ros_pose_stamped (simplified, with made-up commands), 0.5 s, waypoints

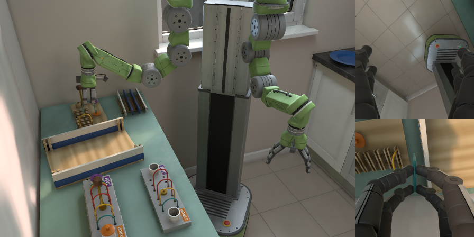R 333 -558 193, 10 -10 -99, 78 63 1, 0, tips 18 -8 146, 18 8 146, -18 8 147, -18 -8 146. L 371 377 127, 0 0 -100, 0 -100 0, 126, tips 18 74 147, 18 -74 147, -18 -74 147, -18 74 147. Base. Camera 1428 335 974, -78 -31 -55, -36 93 -1
right_pose: {position: {x: 0.3332, y: -0.5582, z: 0.1930}, orientation: {x: 0.429, y: 0.901, z: -0.025, w: 0.068}}
right_gripper: {position: 0.0002}
right_thumb: {thumb_x: 0.0184, thumb_y: -0.0077, thumb_z: 0.1464}
right_index: {index_x: 0.0184, index_y: 0.0085, index_z: 0.1465}
right_middle: {middle_x: -0.0184, middle_y: 0.0080, middle_z: 0.1467}
right_ring: {ring_x: -0.0184, ring_y: -0.0082, ring_z: 0.1465}
left_pose: {position: {x: 0.3709, y: 0.3772, z: 0.1273}, orientation: {x: -1.000, y: 0.000, z: 0.001, w: 0.001}}
left_gripper: {position: 0.1261}
left_thumb: {thumb_x: 0.0184, thumb_y: 0.0740, thumb_z: 0.1466}
left_index: {index_x: 0.0184, index_y: -0.0741, index_z: 0.1465}
left_middle: {middle_x: -0.0184, middle_y: -0.0741, middle_z: 0.1465}
left_ring: {ring_x: -0.0184, ring_y: 0.0741, ring_z: 0.1465}
base: {forward: 0.0000, left: 0.0000, turn_left: 0.000}

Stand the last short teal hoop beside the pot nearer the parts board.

right_pose: {position: {x: 0.4281, y: -0.3878, z: 0.1943}, orientation: {x: 0.423, y: 0.904, z: -0.012, w: 0.063}}
right_gripper: {position: 0.0000}
right_thumb: {thumb_x: 0.0184, thumb_y: -0.0016, thumb_z: 0.1434}
right_index: {index_x: 0.0184, index_y: -0.0017, index_z: 0.1421}
right_middle: {middle_x: -0.0184, middle_y: -0.0019, middle_z: 0.1425}
right_ring: {ring_x: -0.0184, ring_y: 0.0014, ring_z: 0.1425}
left_pose: {position: {x: 0.3707, y: 0.3775, z: 0.1272}, orientation: {x: -1.000, y: 0.000, z: 0.000, w: 0.000}}
base: {forward: -0.0002, left: 0.0000, turn_left: 0.000}
